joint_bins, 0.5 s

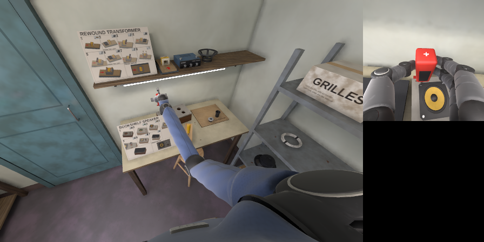R joints 33 -2 -6 74 8 -49 87, 1139 -171 1070, 85 -1 -52, 1 -100 4, 35, tips 0 -27 174, 15 30 178, -15 31 178. Torso joints 934. Base. Head -20 44. Camera 133 -31 1753, 67 -24 -70, -34 -94 0

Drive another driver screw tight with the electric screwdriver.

128 128 132 128 120 128 128 34 128 128 128 128 128 128 128 128 128 128 128 128 128 128 128
